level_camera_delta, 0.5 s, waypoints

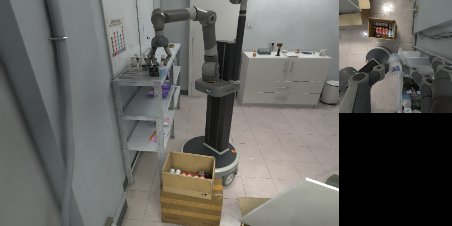R -63 329 1393, 3 100 -4, -98 3 18, 29, tips 0 -27 176, 30 95 176, 0 25 178, -30 95 177. Base. Camera 1577, -1 46 89, 100 3 0

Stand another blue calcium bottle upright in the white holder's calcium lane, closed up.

R476458569503582496485t500507498i500500500m500489497r500500499 B500500500
